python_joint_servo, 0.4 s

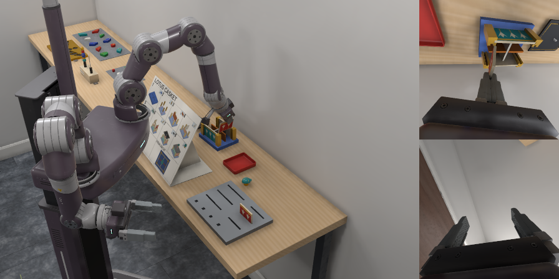R joints 62 20 47 124 -76 -89 -7, 369 -309 276, 97 24 -7, -24 97 5, 94. L joints 38 29 35 106 53 -27 -43, 333 503 117, 10 55 -83, -78 57 28, 4. Torso joints 839. Base. Camera 864 -1217 1238, -28 78 -56, 95 32 -2
right.servo_j([1.084, 0.354, 0.818, 2.159, -1.322, -1.545, -0.129])
right.gripper.move(0.094)
left.servo_j([0.658, 0.506, 0.611, 1.858, 0.931, -0.478, -0.759])
left.gripper.move(0.004)
torso.move(0.839)
base.move(0.000, 0.000, 0.000)

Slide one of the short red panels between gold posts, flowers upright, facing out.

left.servo_j([0.643, 0.520, 0.615, 1.846, 0.937, -0.484, -0.748])
left.gripper.move(0.000)
